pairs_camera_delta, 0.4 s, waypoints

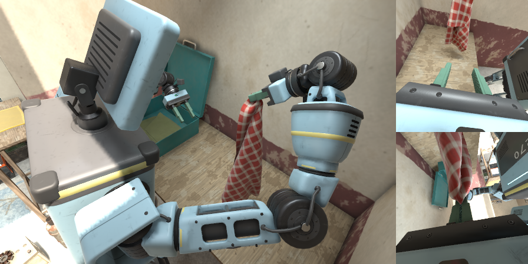R 164 -102 609, -55 10 83, -71 46 -53, 2. L -50 -65 934, 50 85 -15, -80 39 -46, 49. Base. Camera 924, 2 -75 -66

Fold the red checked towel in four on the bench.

R: position x=+0 y=-1 z=+0 rotation rx=-3.6 ry=+0.7 rz=+5.0 grip=-2 | L: position x=+0 y=-1 z=-1 rotation rx=+0.1 ry=+0.0 rz=-0.1 | base forward=+0 left=+0 turn_left=+0.0
